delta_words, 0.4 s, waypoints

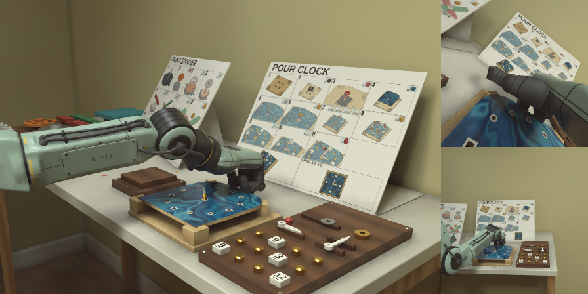R 47 342 908, 23 94 25, 72 -34 60, 0, tips 113 74 90, 27 51 75, 8 39 114, -13 45 70. Camera 1164, 0 24 97, 100 0 0

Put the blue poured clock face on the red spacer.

R right 26 up 25 away 8 tipaway 0t500500500i500499501m500500499r500500500
